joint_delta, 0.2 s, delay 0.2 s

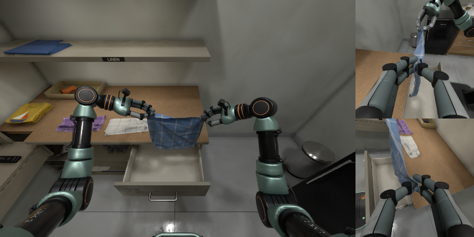R joints 24 12 109 56 -94 33, 572 -126 1054, 40 70 -60, 92 -29 27, 0, tips 0 -3 145, 12 4 147, -12 1 147. L joints 32 16 96 79 -97 34, 566 120 1094, 15 -88 -44, -99 -13 -7, 0, tips 0 4 146, 12 -2 147, -12 -2 147. Torso joints 726. Base. Head 0 45. Camera 135 0 1490, 70 0 -71, 0 -100 0

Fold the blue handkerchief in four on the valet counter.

R540460523414395501500t500524485i500480489m500480488 L472508504487517477500t500472483i500519489m500520488 B500500500 E500500
